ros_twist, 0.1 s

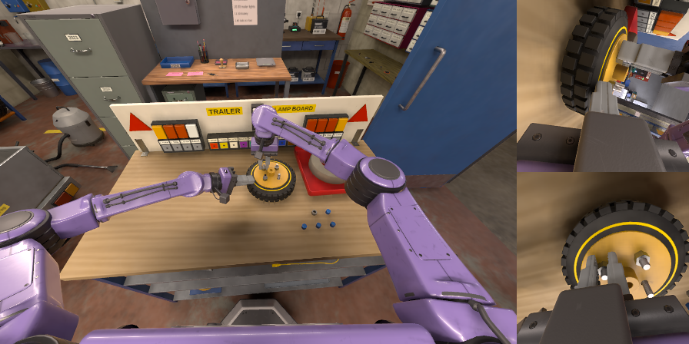R 608 -31 73, 0 -1 -100, -6 -100 1, 16. L 540 23 67, 37 -85 -36, 15 -33 93, 0. Base. Head -1 48. Camera 127 -2 568, 67 -1 -74, -1 -100 0

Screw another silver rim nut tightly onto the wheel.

right_twist: {linear: {x: -0.007, y: -0.010, z: 0.000}, angular: {x: 0.00, y: 0.00, z: -1.93}}
right_gripper: {position: 0.000}
left_twist: {linear: {x: 0.000, y: 0.000, z: 0.000}, angular: {x: 0.00, y: 0.00, z: 0.00}}
left_gripper: {position: 0.000}
cmd_vel: {linear: {x: 0.000, y: 0.000}, angular: {z: 0.00}}
head: {pan: 0.00, tilt: 0.00}
